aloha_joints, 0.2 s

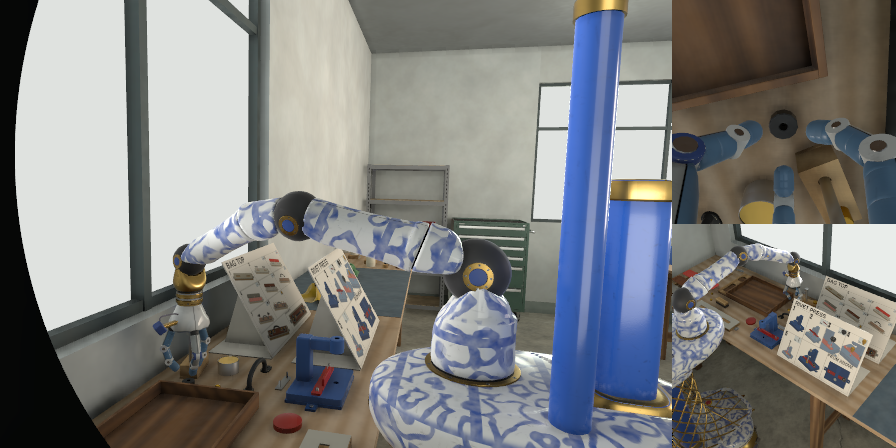R joints -1 70 -21 50 23 62 21, 687 -84 56, 2 1 -100, 78 -63 1, 42, tips 0 -29 147, 25 15 147, -25 14 147. Torso joints 583. Base. Camera 103 764 485, 26 -96 -9, -96 -27 2
[-0.013, 1.227, -0.371, 0.872, 0.407, 1.085, 0.365, 0.29, 0.000, -0.029, 0.147, 0.025, 0.015, 0.147, -0.025, 0.014, 0.147, 0.583, 0.000, 0.000, 0.000]

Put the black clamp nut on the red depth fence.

[-0.012, 1.260, -0.366, 0.860, 0.412, 1.062, 0.376, 0.29, 0.000, -0.029, 0.147, 0.025, 0.015, 0.147, -0.025, 0.015, 0.147, 0.583, 0.000, 0.000, 0.000]
